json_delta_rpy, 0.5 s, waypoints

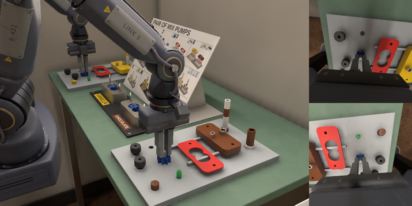R 378 -356 31, 0 0 -100, -100 0 0, 11. L 379 363 30, 0 0 -100, 100 0 0, 11. Base. Camera 83 -877 439, 42 80 -42, 88 -47 -1

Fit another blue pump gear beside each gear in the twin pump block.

{"right": {"position": {"x": 0.7, "y": 2.7, "z": 25.2}, "rotation": {"roll": 0.0, "pitch": 0.1, "yaw": -0.5}, "grip": 0.00}, "left": {"position": {"x": 0.6, "y": -4.1, "z": 29.3}, "rotation": {"roll": 0.0, "pitch": 0.1, "yaw": 0.5}, "grip": 0.00}, "base": {"forward": -0.1, "left": 0.0, "turn_left": 0.0}}
